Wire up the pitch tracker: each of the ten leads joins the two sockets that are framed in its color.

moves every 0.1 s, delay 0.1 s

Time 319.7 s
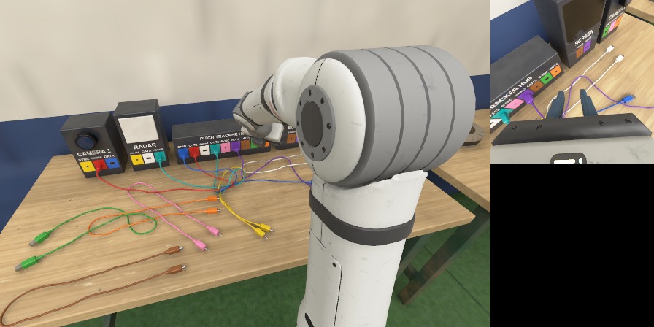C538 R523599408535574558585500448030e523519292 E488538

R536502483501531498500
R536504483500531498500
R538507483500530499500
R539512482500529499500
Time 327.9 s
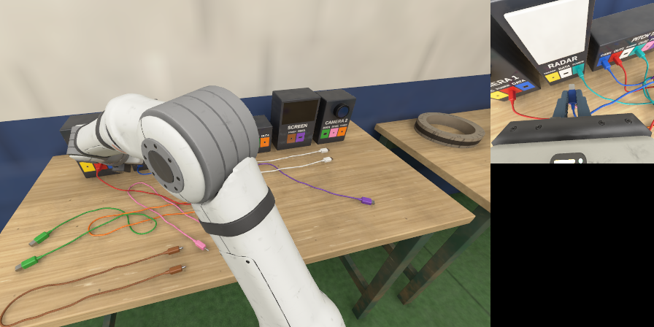C538 R415605393499571570600500501015e486531301 E488538

R464501500500490501500
R464501500500490501500
R464502500500491501500
R465505501500492500500
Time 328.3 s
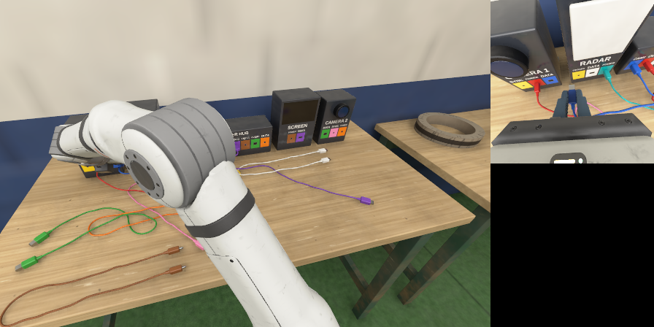C538 R400606393489571569599500516015e479536303 E488538

R471511503500493500500
R478517505500494501500
R487518507500496501500
R494517508
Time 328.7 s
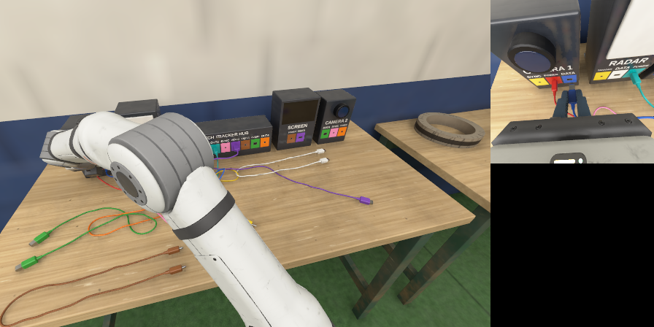C538 R390612395483572568597500524015e474542307 E488538

R498512507
R499508505
hold
R500501501
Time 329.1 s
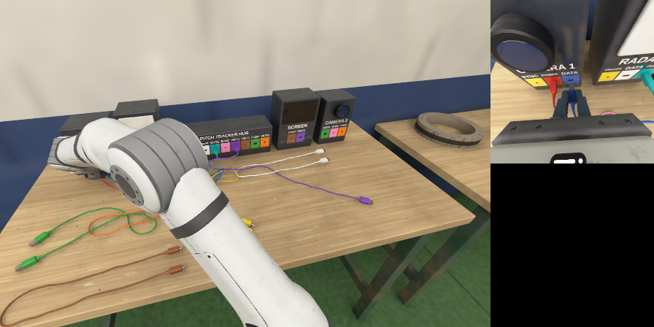C538 R389616397483571568597500524015e472544308 E488538

hold
hold
hold
R499499502500500499500
R498499504499500499500
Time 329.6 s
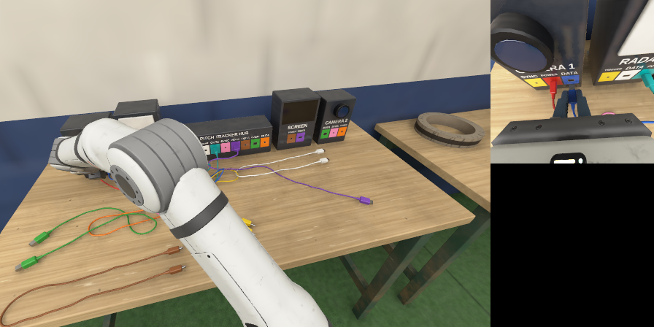C538 R389616398483572568597500524015e472544309 E488538

R498500505
R499500506
R499499505
R499499505
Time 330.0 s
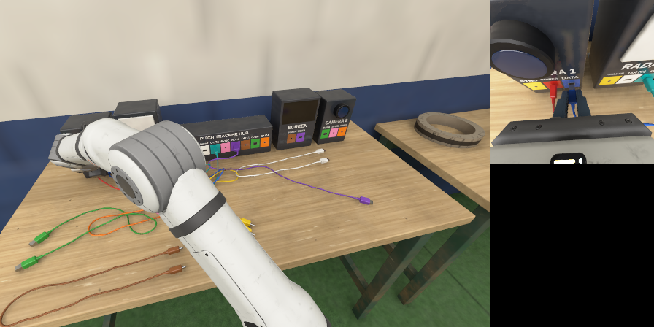C538 R389616400483572567597500524015e471546310 E488538

R498500505
R498501507501500500500
R498501508
R498501508
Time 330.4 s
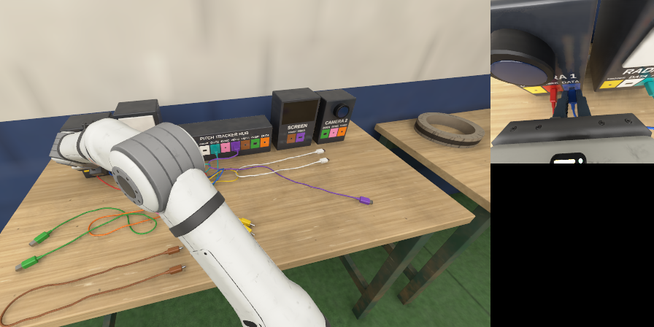C538 R388616402483572567597500524015e470547312 E488538

R498501510
R498501511502500500500
R498501508
hold
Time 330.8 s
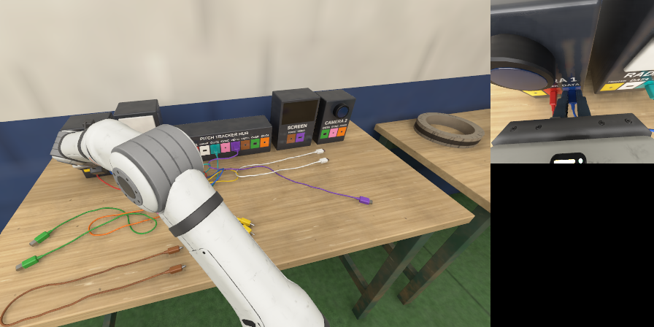C538 R388616404484572568597499524014e469548313 E488538

R498501508501500501500
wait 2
R499501506
R499501504
R500500501500500500500
R501500500
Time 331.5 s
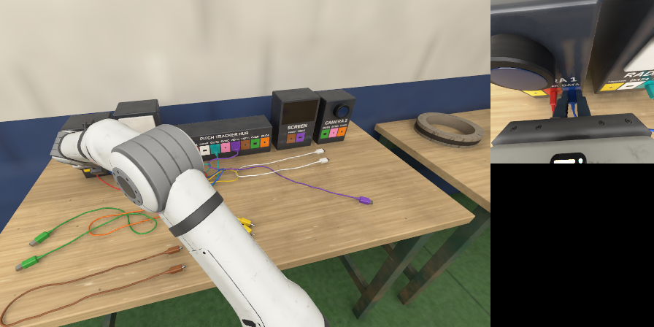C538 R388616403484572568597499524014e470548312 E488538

R501500499
hold
hold
hold
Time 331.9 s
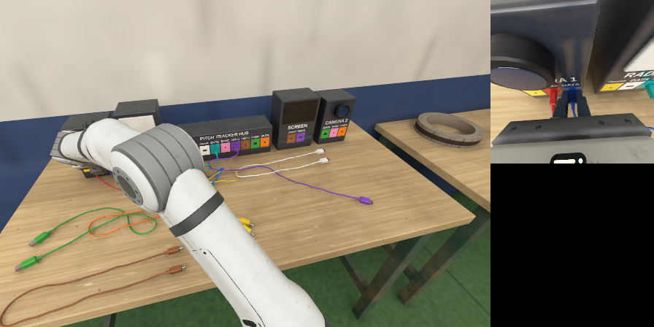C538 R388616403483572568597499525014e470547312 E488538

hold
R501500499499500500510
hold
hold
hold
